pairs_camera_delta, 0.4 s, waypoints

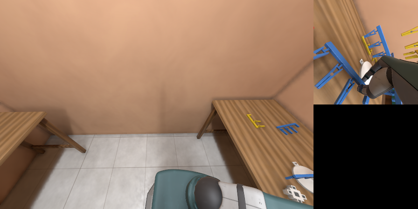R 827 636 293, 3 91 40, 100 -6 5, 3, tips 15 33 124, 16 57 125, 6 45 63. Base. Head 8 46. Camera 719, 0 -69 -72

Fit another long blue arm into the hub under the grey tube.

position x=-13 y=-66 z=+19 rotation rx=-0.1 ry=-3.3 rz=-3.3 grip=-3 thumb thumb_x=+1 thumb_y=+7 thumb_z=-2 index index_x=+1 index_y=-7 index_z=-2 middle middle_x=+0 middle_y=+0 middle_z=+0 | base forward=+0 left=+0 turn_left=+0.0
